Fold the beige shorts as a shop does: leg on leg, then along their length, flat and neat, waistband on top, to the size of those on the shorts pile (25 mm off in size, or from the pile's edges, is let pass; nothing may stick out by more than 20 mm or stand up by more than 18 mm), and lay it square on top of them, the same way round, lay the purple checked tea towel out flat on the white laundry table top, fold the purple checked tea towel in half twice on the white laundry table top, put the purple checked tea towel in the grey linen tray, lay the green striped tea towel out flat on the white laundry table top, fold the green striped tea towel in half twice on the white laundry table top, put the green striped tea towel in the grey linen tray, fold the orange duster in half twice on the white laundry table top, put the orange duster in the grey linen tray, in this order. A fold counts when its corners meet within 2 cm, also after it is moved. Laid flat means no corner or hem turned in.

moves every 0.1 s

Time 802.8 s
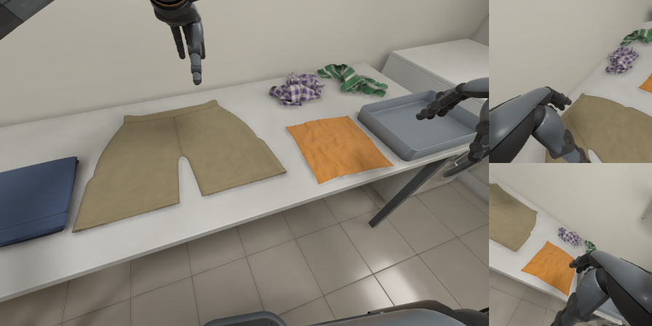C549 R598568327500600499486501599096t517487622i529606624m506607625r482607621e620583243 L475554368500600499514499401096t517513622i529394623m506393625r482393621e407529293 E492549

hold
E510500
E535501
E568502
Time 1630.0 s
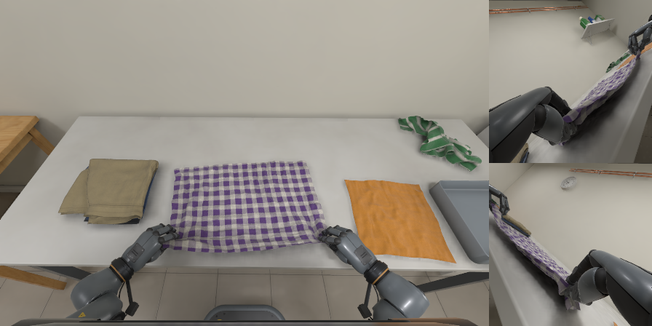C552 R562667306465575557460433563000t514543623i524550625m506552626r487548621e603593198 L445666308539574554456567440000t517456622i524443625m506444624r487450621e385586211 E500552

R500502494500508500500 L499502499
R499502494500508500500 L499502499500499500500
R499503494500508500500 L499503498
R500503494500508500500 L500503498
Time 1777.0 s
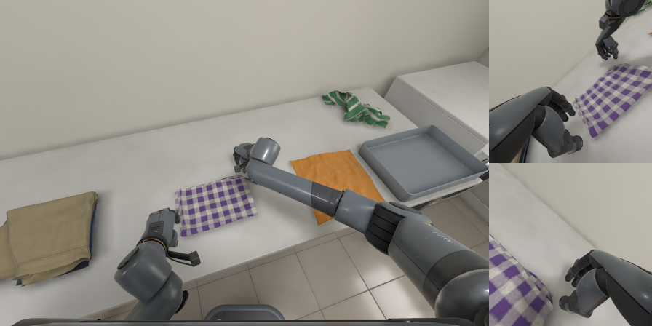C552 R499664376494600505455493589028t517525624i526569625m506569625r485569621e574601289 L451648307496598518521518404038t517480624i526426625m506426624r485426621e416606196 E500552

R520499510508488506500
R522499511508488506500t500499500r500501500
R522499511508489506500
R521500510509489506500i500501500m500501500
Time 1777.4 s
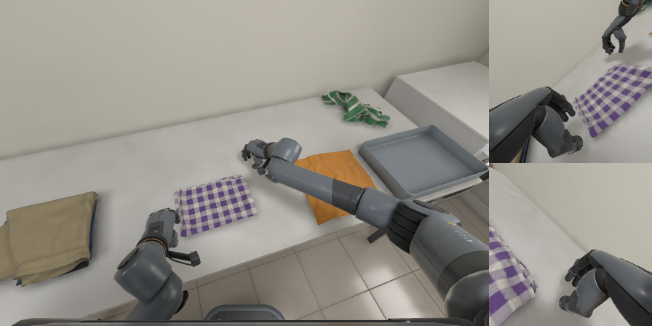C552 R506663381485598514442480579028t517524624i526569625m506569625r485570621e584597288 L451648307496598518521518404038t517480624i526426625m506426624r485426621e416606196 E500552

R519500508509488506500
R516500507508488506500t500499500i500501500r500501500
R513500506508489506500
R510501504507489506500t500498500i500501500m500501500r500502500e495459528
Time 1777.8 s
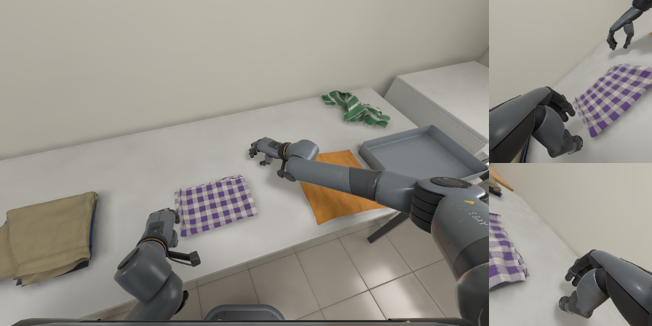C552 R514664385472593524431463562030t517523624i526570625m506570625r485571621e589584295 L451648307496598518521518404038t517480624i526426625m506426624r485426621e416606196 E500552

R508501503506489507500r500501500e486470524
R504502501505488508500t500498500i500502500m500502500r500502500e480487516
R502506499505487508500i500502500m500502500e477503508
R501508499504488507500t500498500i500503500m500503500r500502500e474514504
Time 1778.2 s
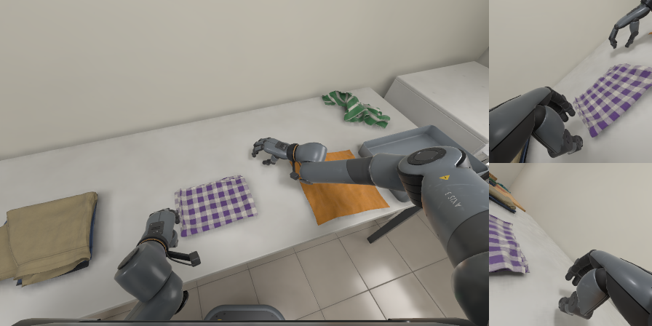C552 R516664386459588526426452547033t517522624i526571625m506572625r485572621e581578303 L451648307496598518521518404038t517480624i526426625m506426624r485426621e416606195 E500552

R500508499503489507500m500502500
R500507499503491506500t500498500r500502500
R500505499503494504500r500501500
R500502500502497502500
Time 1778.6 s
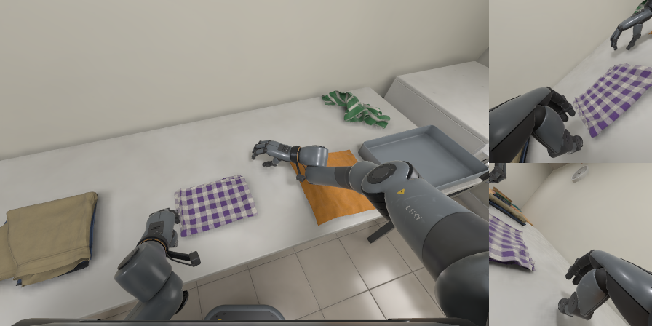C552 R516667385447581523425442532037t517520624i526574625m506574625r485574621e570588301 L451648307496598518521518404038t517480624i526426625m506426624r485426621e416606195 E500552

hold
R500500500
R501500500500500500500
hold
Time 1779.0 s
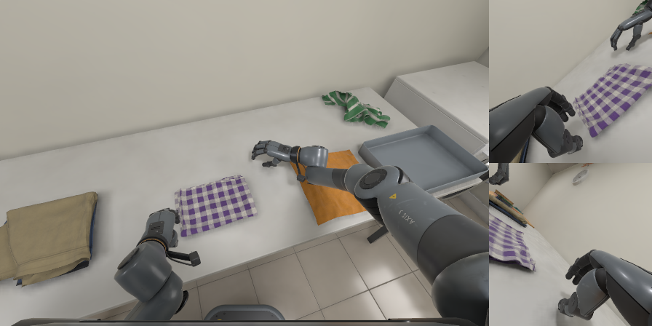C552 R516667386446581523425441531038t517520624i526574625m506574625r485574621e568589301 L451648307496598518521518404038t517480624i526426625m506426624r485426621e416606196 E500552

hold
R502498495498503499500 L502501502
R502493491497505497500 L503502504499500500500
R502486487497507496500e550471497 L505503506498500500500
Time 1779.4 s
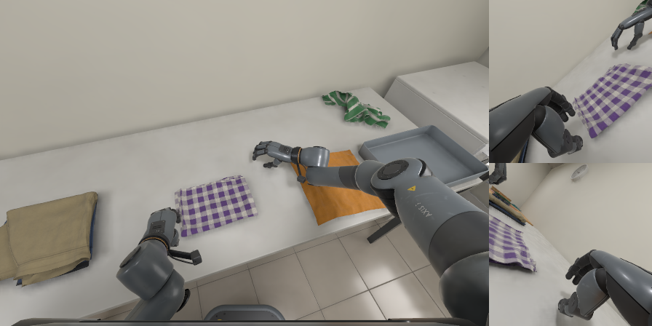C552 R517666384449583523425444536038t517520624i526574625m506574625r485574621e577583302 L452649308496598517521518404038t517480624i526426625m506426624r485426621e417607197 E500552

R502484482496509495500e551478487 L507504508498500499500
R501481479496511494500 L507504509498500499500
R498483476495512493500 L507504509498500500500
R494487474494510493500 L506505508498499500500
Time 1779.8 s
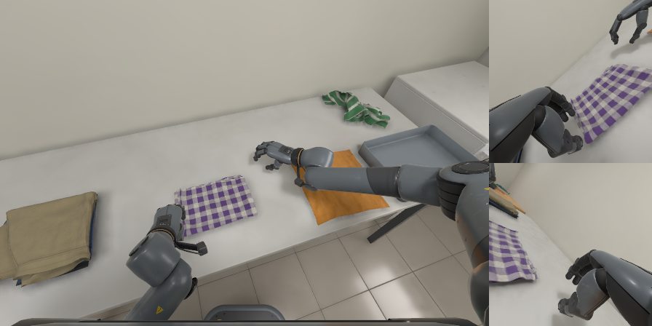C552 R518659375461588526428453551038t517519624i526574625m506574625r485574621e598578293 L455651312497599514521514403038t517480624i526426625m506426624r485426621e419611202 E500552

R495489477494508494500 L505505507498499499500
R500490481496509494500 L504504506498500499500
R501493481496511493500 L503505505498500500500
R500496479495512493500 L503506505498500500500
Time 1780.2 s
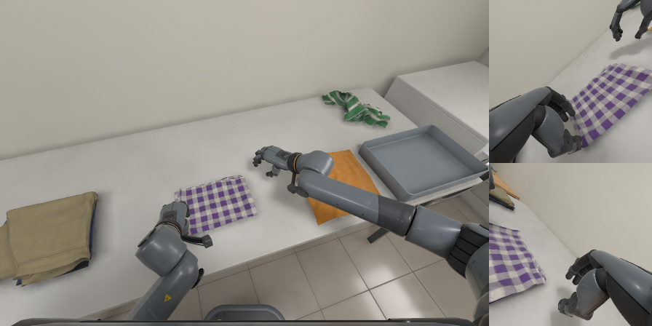C552 R517655365474594523432465565038t517519624i526574625m506574625r485574621e602597272 L457653315498599511522511403038t517480624i526426625m506426624r485426621e420614206 E500552

R497498476495511494500 L503506504
R494500472495510496500 L503506503
R490502469495509497500 L503505502500500500500
R486503466495509497500 L502505502
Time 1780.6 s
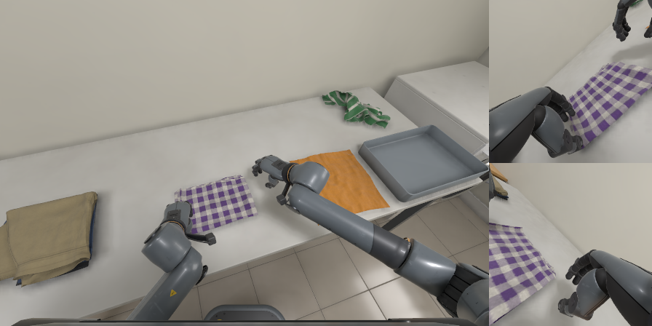C552 R515655353484597519441475577038t517519624i526574625m506574625r485574621e598607259 L458655316498600510522510403038t517480624i526426625m506426624r485426621e422615208 E500552

R483504465496509497500 L502505502
R482505466496509497500 L502505502
R482506469495509497500e482514482 L501506502
R483507473495509497500e481512486 L501507501
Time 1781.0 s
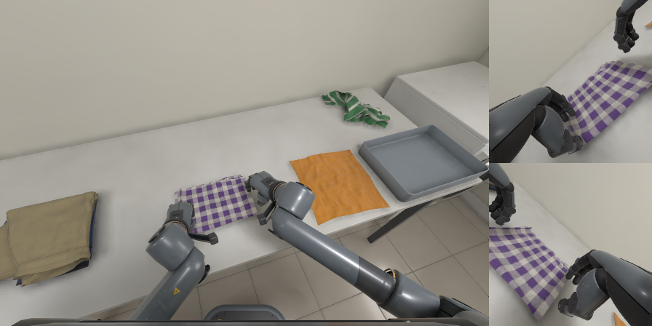C552 R508657338490599514452483586038t517519624i526574625m506574625r485574621e590615249 L459658317498600509522510403038t517480624i526426625m506426624r485426621e423616209 E500552

R485508480495508496500 L501508501
R487510486495508497500 L501510501
R491514492497505498500 L500512500
R494518497 L500512500
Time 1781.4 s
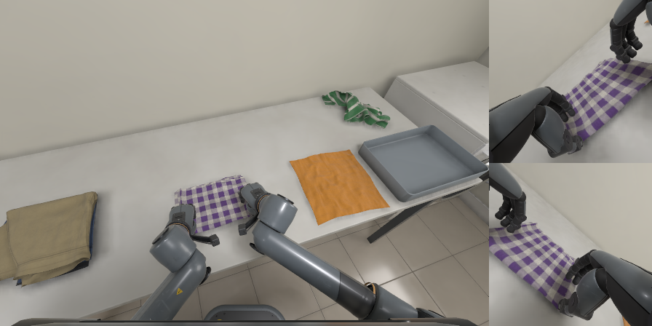C552 R503661332495599509462490592038t517519624i526574625m506574625r485574621e582619245 L459662317498600509522510403038t517480624i526426625m506426624r485426621e423616209 E500552

R497518499 L500511500
R499514500500500500500 L501509500
R500508500
L500501500
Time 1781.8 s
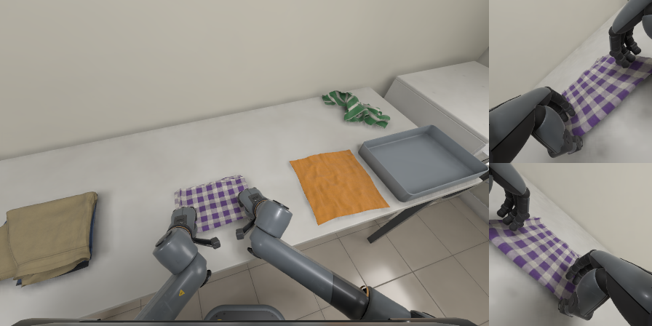C552 R502668331496600509462491592038t517519624i526574625m506574625r485574621e580620244 L460666317498600510522510403038t517480624i526426625m506426624r485426621e423616209 E500552

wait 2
R500500500
hold
R499499500
hold
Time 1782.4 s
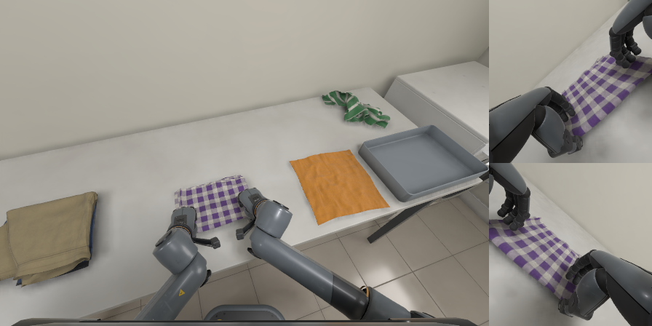C552 R502668331496600509462490592038t517519624i526574625m506574625r485574621e580620244 L460666317498600510522510403038t517480624i526426625m506426624r485426621e423616209 E500552

hold
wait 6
R501504499 L500504500
R501508498 L500508500
R501510498 L500509500
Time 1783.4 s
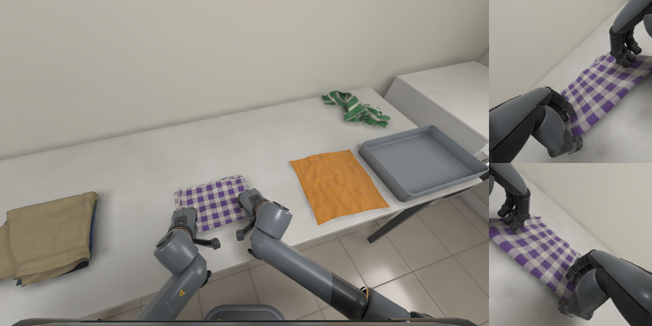C552 R502669331496600509462490592038t517519624i526574625m506574625r485574621e580620244 L459668317498600509522510403038t517480624i526426625m506426624r485426621e424616209 E500552

R500508498 L500508500
R500505499 L500505500
hold
L500500500
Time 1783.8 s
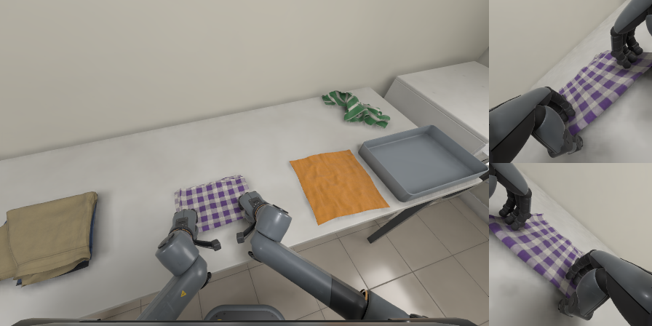C552 R502672330496600509462490592038t517519624i526574625m506574625r485574621e579620243 L460670317498600509522510403038t517480624i526426625m506426624r485426621e424617210 E500552

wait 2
R500501500 L500501500
R500502500 L500503500
R500504500 L500503500
L500503500
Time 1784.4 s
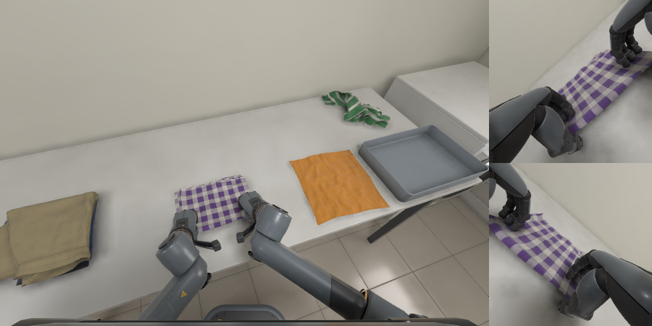C552 R502672331496600509462490592038t516519624i526574625m506574625r485574621e579621243 L459671318498599510522510403038t517480624i526426625m506426624r485425621e424617210 E500552

L500504500
L500505500
hold
L499504500t500501500
hold
Rt501499500 L499503500
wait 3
Lt501501501
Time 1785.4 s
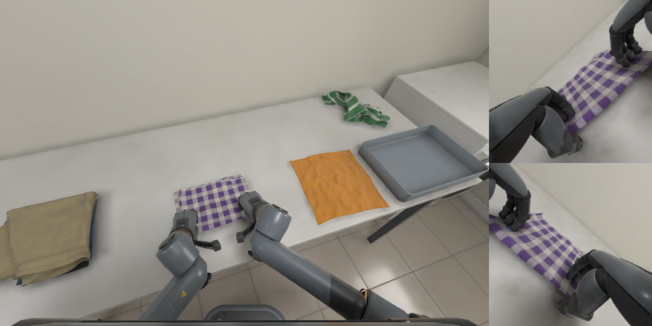C552 R502672331496600508462491592038t517519623i526574625m506574625r485574621e579621244 L459671318498599510522510403038t517480623i526426625m506426624r485426621e424617210 E500552

R500503500499500500500 L500504500499500500500
hold
R500504500
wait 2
L499503500
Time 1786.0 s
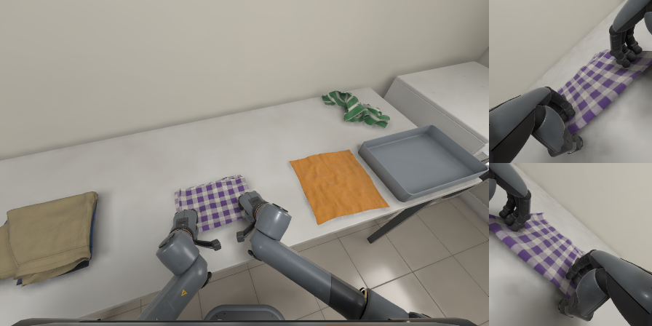C552 R502672331496600507461492592038t517520623i526574625m506574625r485574621e579621244 L460671318498600509522509403038t517480624i526426625m506426624r485426621e424617210 E500552

R500504500499500499500 L499503500499500500500t501502500
L500504500
R500503500 Lt500502500
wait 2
Rt500502500i500499500m500499500r500495500 Lt500498500i500501500r500505500
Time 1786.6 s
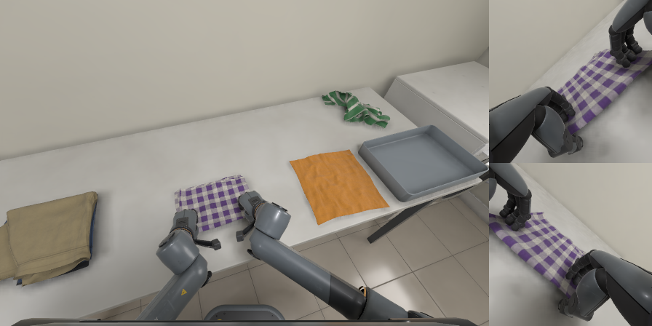C552 R502672331497600507461493592038t517519623i526574625m506574625r485574621e579620245 L459671318498600508521509403038t517481624i526426625m506426624r485425621e424617211 E500552

R500504500t500506499i500497499m500498499r501494500 Lt500493499i500503500m500502500r501506500
Rt501510498i500494499m500496499 Lt501489498i500506499m500503499
Rt501516497i499492499m500495499r500497500 Lt501484497i499508499m500504499r500503500
Rr500498500 Lm500504500r500502500
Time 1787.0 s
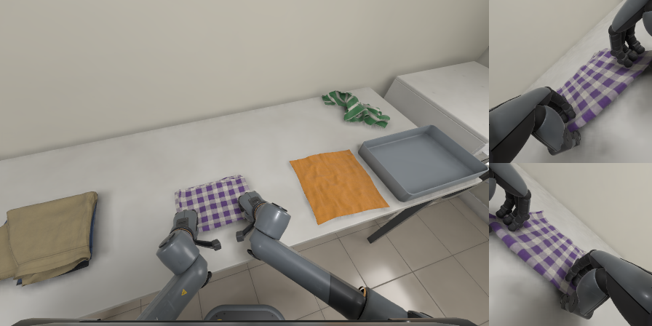C552 R502673331497600507461493592022t517530621i525568624m506570624r486568621e579620244 L460672317498600508521508403022t517469622i525432624m506429624r485432621e424617210 E500552

R500503500t500507499i500496499m500496499r500497500 Lt499507502i500498501m500500501r500497500
Rt500500501i500498500m500497500r500496500 L500502499t499507502i500498501r500501500
R501504498t500496502i500500501 L500503499t500502501i500501500m500499500r500504500
Rt500495502m500499501r500497500 Lt500500501i500502500m500501500
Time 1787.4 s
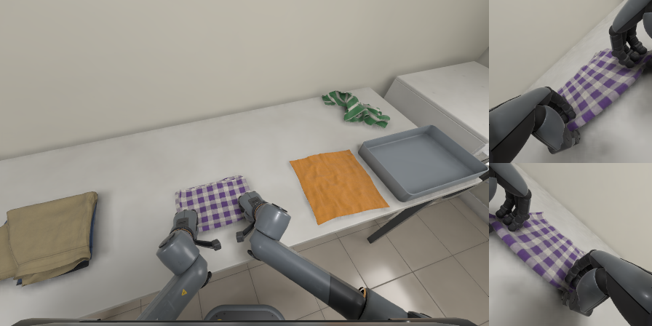C552 R502673331497600507461492592017t518533622i525566624m506567624r486564621e579621244 L460672318498600509522509403023t517470622i525432624m506430624r486433621e424617211 E500552

Rm500499501r500497500 Lt500501501m500501500
R500505500 Lr500502500
Rt499496501r500498500 Lm500501500r500502500
Lr500501500
Rt499495501i500502500r500503500 Lt500503500i500499500r500499500
R501505499i500501500r500505500 L499503500t500504501i500500501m500502500r500496500
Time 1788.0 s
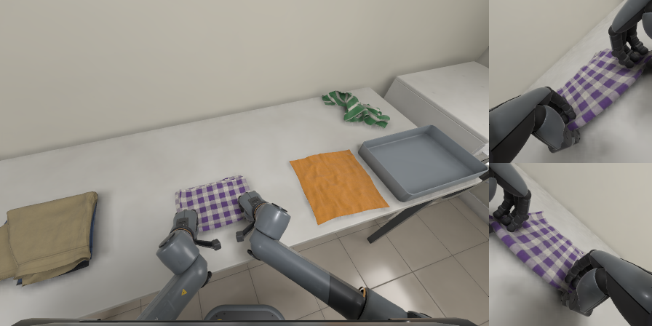C552 R502673331497600507461492592018t517532622i525565624m506567624r486562621e579621244 L460672318498600508522509403021t517470623i525433625m506431624r486436621e424617211 E500552

Lt500505501i500501500
Rt500497501r500499500 Lt500503501i500501500m500499500r500501500
Rt500501500i500498500m500499500r500496500 L500504499t500497500i500503499m500501500r500505500
R501504499t500505499i500496499m500498499 Lt500493499i500505499m500502500
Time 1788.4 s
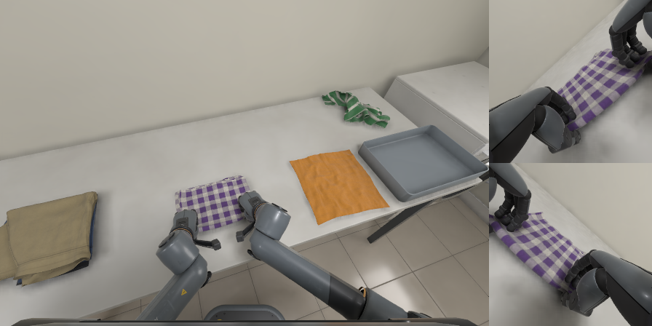C552 R502673331497600507461492592018t518532622i525566624m506567624r486564621e579621244 L460672318498600508522509403021t517470623i525434625m506432624r486435621e424617210 E500552

Rt500507498i500496499 Lt501492498m500503499
Rt501511497i500494498m500496499 Lt501489497i500506498m500504499r500502500
R500504500r500499500 L499503501t501492498i500505499r500502500
R500505499i500495499 Lt500496499i500503499
